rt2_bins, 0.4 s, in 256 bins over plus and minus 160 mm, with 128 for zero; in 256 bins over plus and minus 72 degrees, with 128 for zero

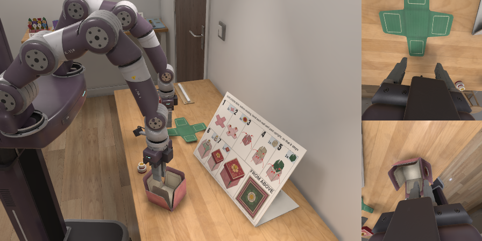R 450 -184 142, -1 0 -100, -47 -88 1, 13. L 445 225 92, -1 -1 -100, 19 -98 1, 75. Base. Camera 551 -922 835, -3 84 -55, 100 4 -1

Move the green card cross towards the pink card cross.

0 128 128 128 128 128 128 219 129 139 111 128 128 137 53 128 128 128
